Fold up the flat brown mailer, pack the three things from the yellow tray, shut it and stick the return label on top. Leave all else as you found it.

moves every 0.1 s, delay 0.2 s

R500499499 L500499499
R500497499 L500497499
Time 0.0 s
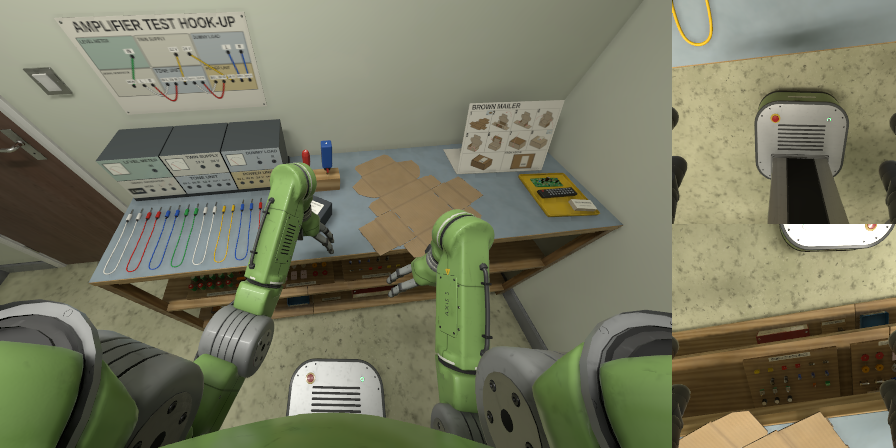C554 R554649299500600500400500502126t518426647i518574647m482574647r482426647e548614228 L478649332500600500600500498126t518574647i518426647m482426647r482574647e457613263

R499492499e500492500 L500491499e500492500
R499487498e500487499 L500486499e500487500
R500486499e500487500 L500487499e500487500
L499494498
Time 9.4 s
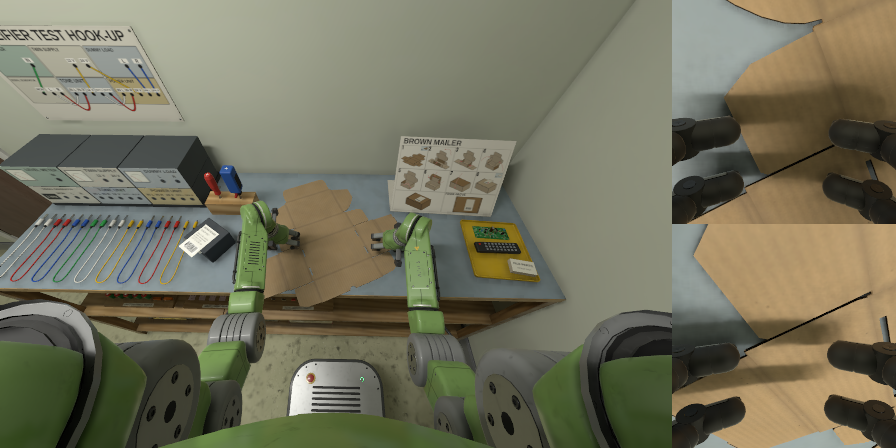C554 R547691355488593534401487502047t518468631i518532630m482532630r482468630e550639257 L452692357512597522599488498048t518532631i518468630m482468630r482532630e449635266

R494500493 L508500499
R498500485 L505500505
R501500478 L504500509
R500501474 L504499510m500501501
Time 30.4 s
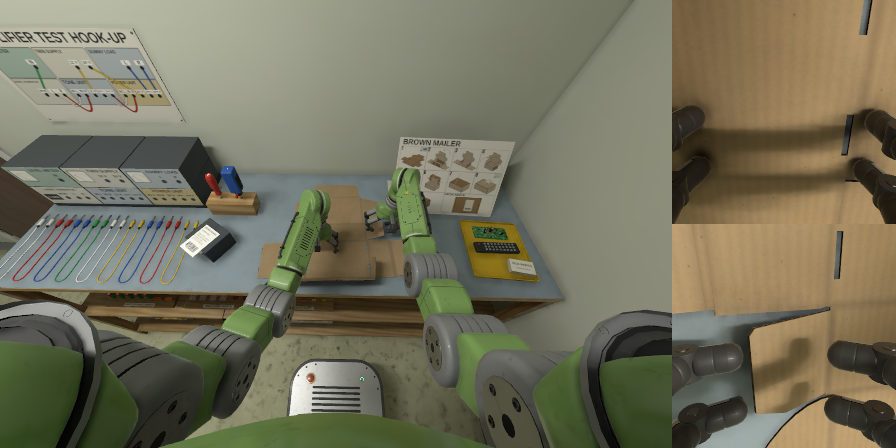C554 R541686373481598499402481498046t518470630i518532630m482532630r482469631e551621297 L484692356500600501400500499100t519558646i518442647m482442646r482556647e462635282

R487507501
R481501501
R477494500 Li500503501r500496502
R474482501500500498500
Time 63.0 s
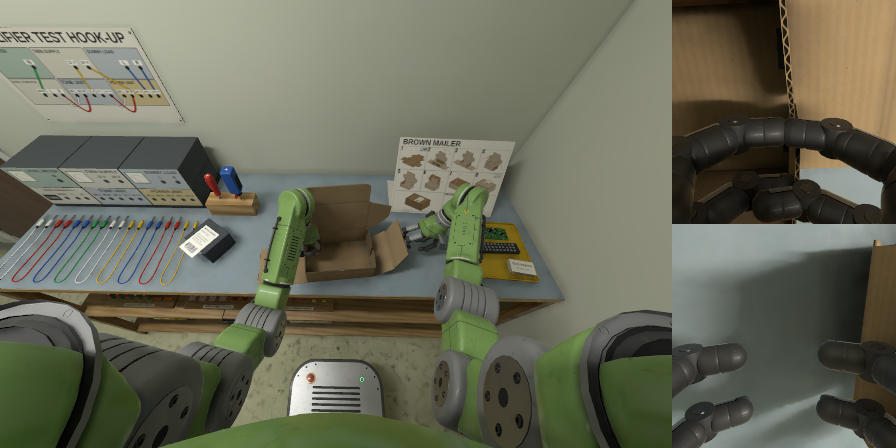C554 R565679349459591496409459491038t518472631i518526630m482526630r482473630e564622279 L474680344500600501400500498000t519504630i518495631m482500629r482491615e457640272

R460487496t500503500r500503500
R459489496r500501500
R460493496t500506497i500488495m500488495r500512495
R468497496t500512494i500480489m500480490r500521489
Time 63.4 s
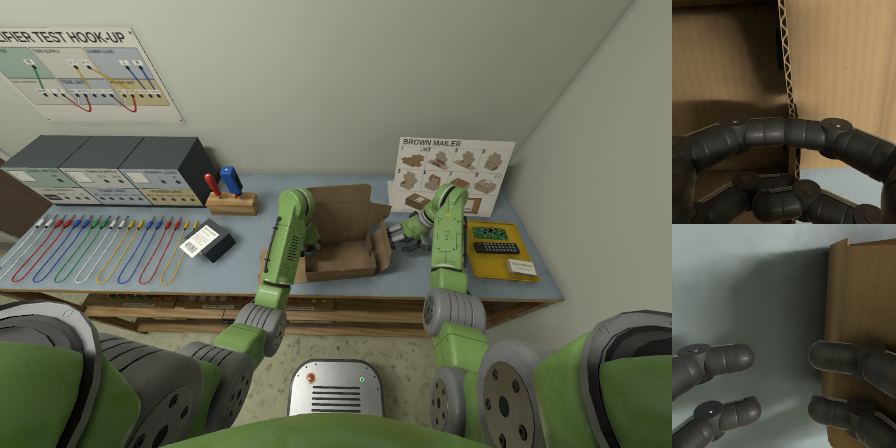C554 R550677348459591497409459491028t518477630i518521630m482522630r482478630e558624275 L474680345500600501400500498000t519504630i518495631m482500629r482491615e457640272

R478500497t500511495i500482491r500518491
R484505498t500496503i500510505m500510505r500491504
R487509499m500519509
R490510499m500521509
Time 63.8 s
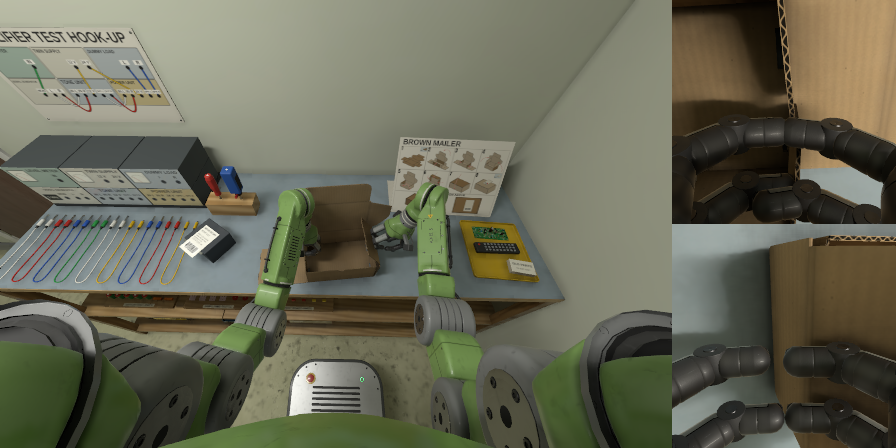C554 R537675346459591497409459491002t518487625i518505622m482506623r482494623e553626273 L474680345500600501400500498000t519504630i518495631m482500629r482491615e457639272

R491509499i500510503m500517506
R490510498i500510505m500516507r500498501
R489510497i500510505m500517507
R487509497i500511506m500517508
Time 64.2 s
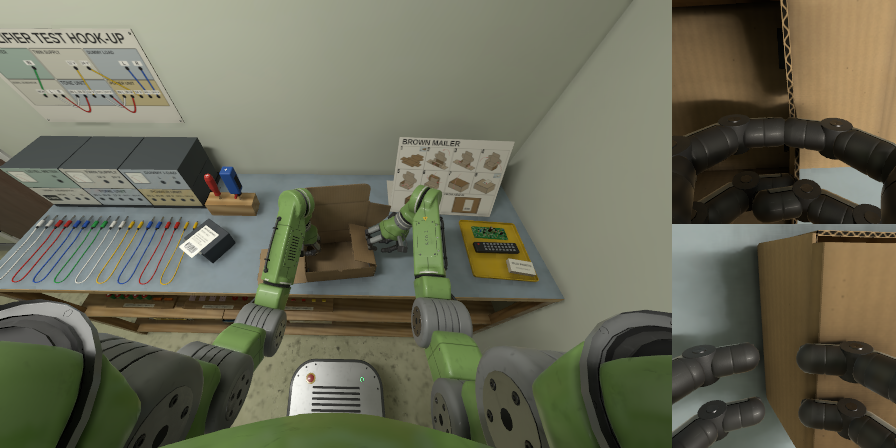C554 R534677347458591497410458491020t518479631i518515627m482516627r482480630e551627273 L473680345500600501400500498000t519504630i518495631m482500629r482491615e456640273

R485509497i500512507m500518509
R484511497i500514508m500519509
R485517496i500515509m500518510
R488523496i500517511
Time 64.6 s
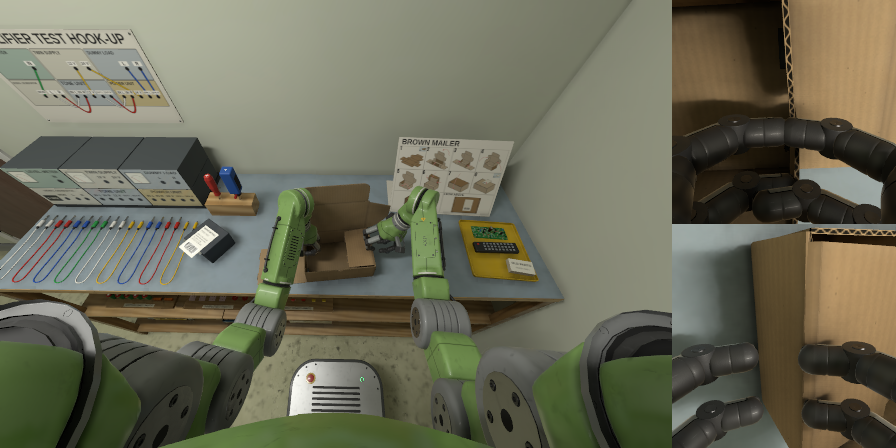C554 R532678347458591497410458491021t518479631i518516626m482518627r482479631e551628273 L473680345500600501400500498000t519504630i518495631m482500629r482491615e456640273

R492526497499500497500i500519515m500492498
R494528497500501491500i500524520m500486495
R495530497501501484500i500526523
R496533496501500480500i500527524m500486494
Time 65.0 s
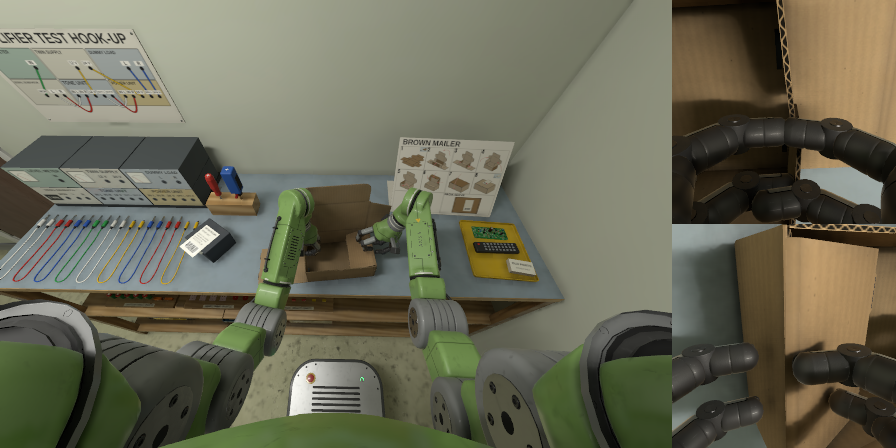C554 R529680347459591496410458491018t518479631i518513616m482535636r482479631e551628274 L473680346500600501400500499000t519504630i518495631m482500629r482491615e457640274

R496536496501500478500m500484495
R498522501503501479500i500512508m500493498
R500506502504501481500t500501499i500502500m500497499r500503499 Lt500479484
R501502499502500488500t500507497i500484495m500492497r500512495 Lr500499506
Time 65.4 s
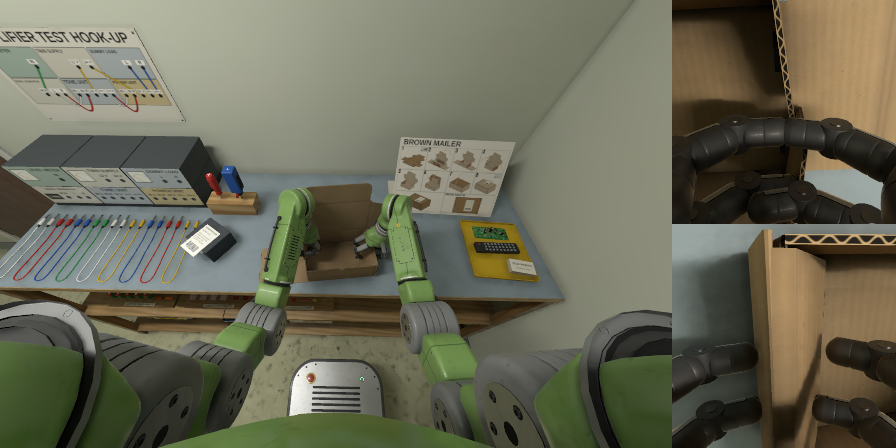C554 R529689346482598497402481490041t518479631i518536637m482522630r482479631e547630272 L474680345500600500400500498000t519504630i518495631m482502628r482489613e458639273

Rt500512493i500473489m500484491r500519489
Rt500514492i500469486m500479487r500522486
Rt500511494i500481492m500479488r500520488
R499500500t500507497i500496499m500486493r500514493
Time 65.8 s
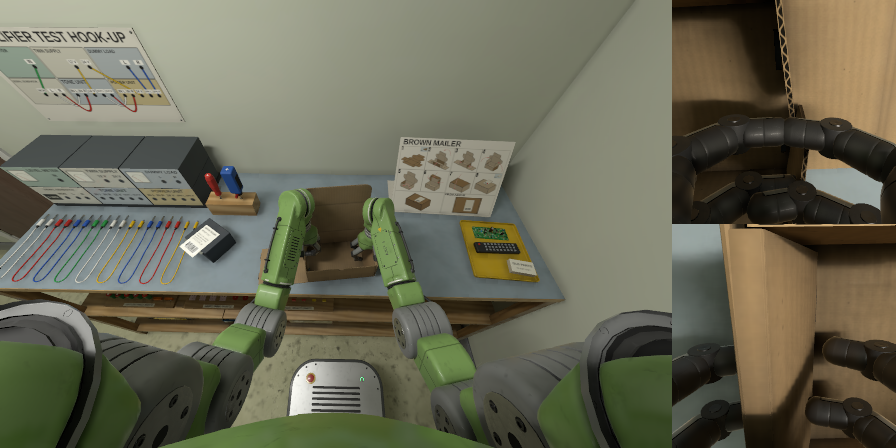C554 R529690346499600500401499490026t518482629i518525634m482520629r482483629e543630270 L474680345500600501400500498000t519504630i518495631m482502628r482489613e458640272

Rt500500502i500510506m500498500r500505499
Rt500496503i500516507m500504503r500500501
Rt500495502i500512504m500506503r500499501
Rt500498502i500505499m500503502r500501501
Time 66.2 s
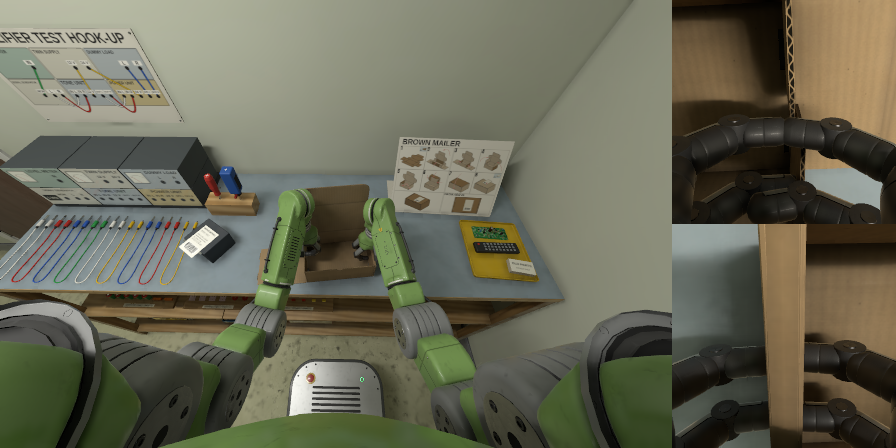C554 R530691346499600500400499490008t518488626i518512629m482510625r482488626e543630270 L473680344500600501400500498000t519504630i518495631m482502628r482489613e457640272

Rt500505500i500498494m500497501r500506499 Li500532473
Rt500505501i500498495m500496501r500506500
Ri500500497m500497501
Rt500502500i500502500m500500501r500504499
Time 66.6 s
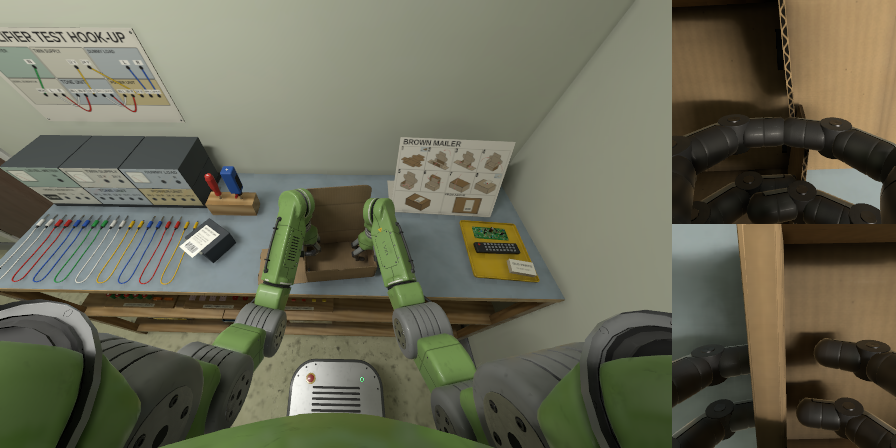C554 R530691346499600500400499490024t518485629i518524632m482514628r482485630e543630270 L474680344500600501400500498000t519504630i518495631m482502628r482489613e458640272

Rm500501501r500503499
Ri500502501m500502501
Rt500505497i500496498m500496498r500509496
R498501500t500512493i500485493m500486491r500518489
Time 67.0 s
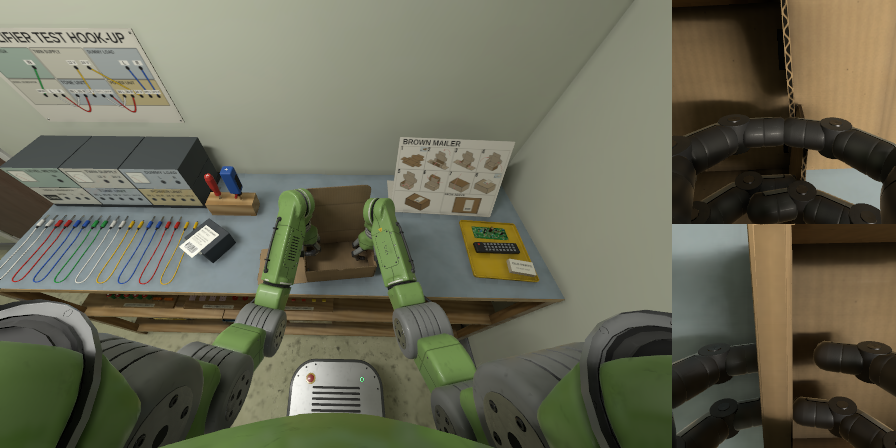C554 R530691346499600500400499490021t518487630i518524629m482511629r482487630e543630270 L473680345500600501400500498000t519504630i518495631m482502628r482489613e457640272

R499502501t500518488i500475486m500477483r500527481
Rt500517488i500477486m500477483r500527479
R498501500i500487493m500475482r500526480
R498502501i500488494
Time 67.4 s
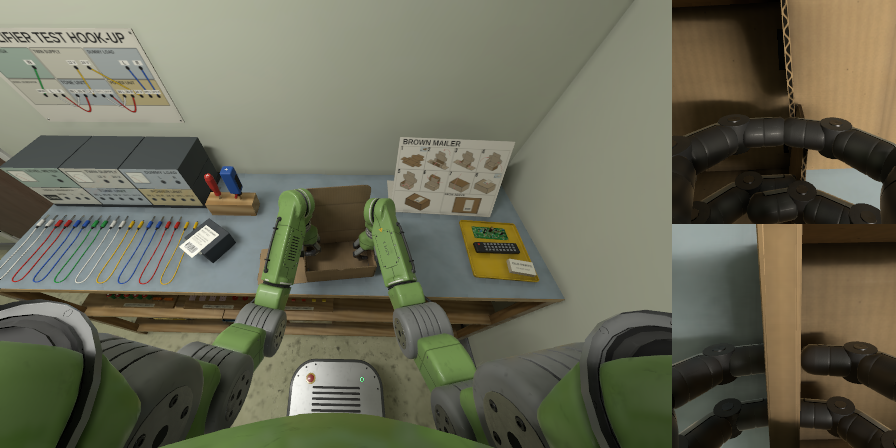C554 R530691346499600500400499490011t518489629i518516626m482510628r482489629e543630270 L473680345500600501400500498000t519504630i518495631m482502628r482489613e457640272

R499503501
R500504501i500487494
R500504501500500503500
R500504501499500511500
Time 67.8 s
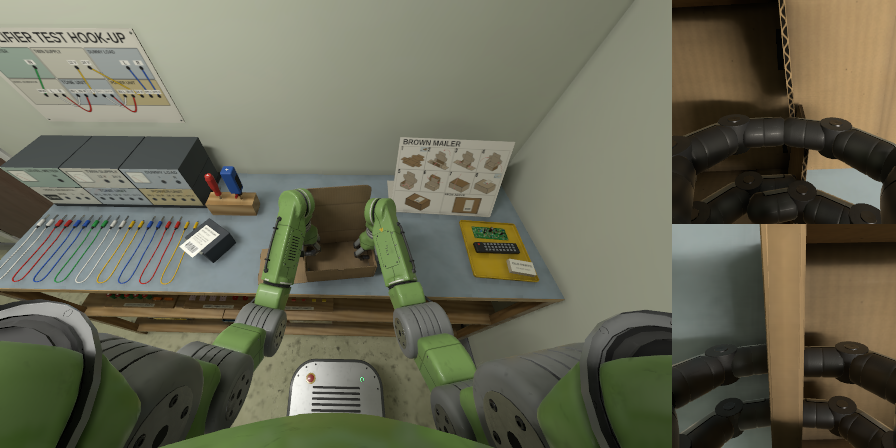C554 R531691346499600500400499490005t518491629i518512624m482511628r482490629e544630271 L474680345500600501400500498000t519504630i518495631m482502628r482489613e457640273

R500503501498500517500
R500502501498500520500 Lt500491494i500515490m500505494r500511514
R500501501498500517500i500485492 Lt500479484i500532473m500520480r500499507
Ri500484490m500473479r500525481 Lt500489493i500516489m500508493r500509513
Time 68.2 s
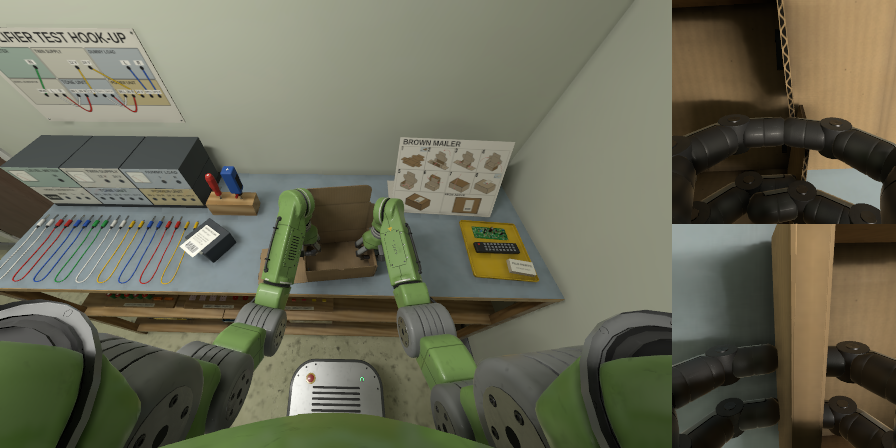C554 R531691347490599499401490490006t518491628i518513625m482511629r482490629e546631271 L474680345500600501400500498000t519504630i518495631m482502628r482489613e458640273

Lt500488492i500518487m500509491r500508512
Lt500490493i500516489m500507492r500509513
Lt500487491i500519486m500510489r500506511
Rt500514490i500483488r500524482 Li500520485m500511489
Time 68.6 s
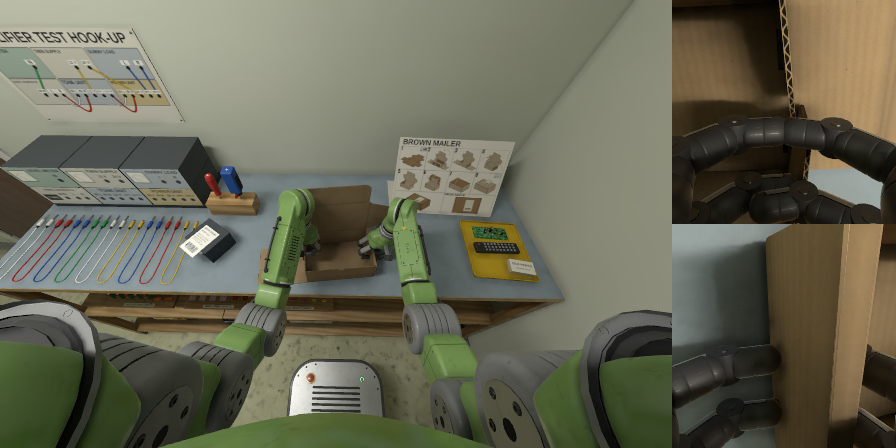C554 R531691346473596497404473491007t518491628i518514626m482513630r482491628e548631271 L474680345500600501400500498000t519505630i518495631m482502629r482490614e457640273

Lr500505511
Lr500506511
hold
R500504501500500502500t501511493i500487491m500477483r500520487
R502510501500500503500t501508496i500491494m500481487r500516491
R504516501500499504500t501506498i500494496m500483490r500513494
